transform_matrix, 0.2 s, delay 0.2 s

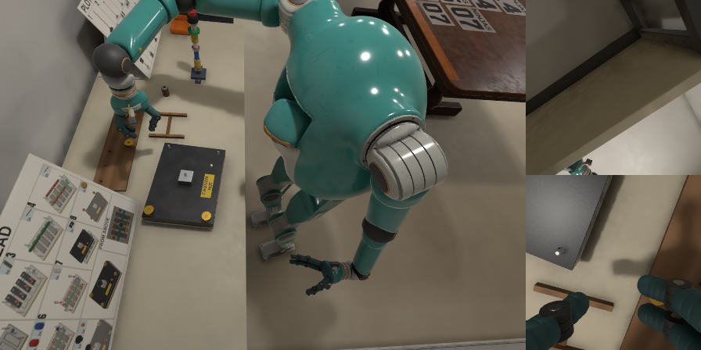R 500 -172 891, 0 0 -100, 100 9 0, 35, tips 0 -26 145, 12 26 147, -12 25 147. L 102 323 610, 97 -19 14, 7 81 58, 126, tips 0 75 145, 12 -74 147, -12 -74 147. Base. Camera 380 392 1544, -24 -44 -86, -95 30 12
right matrix: -0.090 0.996 0.001 0.500 0.996 0.090 -0.001 -0.172 -0.002 0.001 -1.000 0.891; gripper: 0.035; thumb: 0.000 -0.026 0.145; index: 0.012 0.026 0.147; middle: -0.012 0.025 0.147
left matrix: 0.223 0.070 0.972 0.102 0.557 0.809 -0.186 0.323 -0.800 0.583 0.142 0.610; gripper: 0.126; thumb: 0.000 0.075 0.145; index: 0.012 -0.074 0.147; middle: -0.012 -0.074 0.147
base: 0.000 0.000 0.000

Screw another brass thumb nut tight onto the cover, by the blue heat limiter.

right matrix: -0.099 0.995 0.000 0.557 0.995 0.099 0.000 -0.215 0.000 0.000 -1.000 0.859; thumb: 0.000 -0.026 0.146; index: 0.012 0.025 0.146; middle: -0.012 0.026 0.146
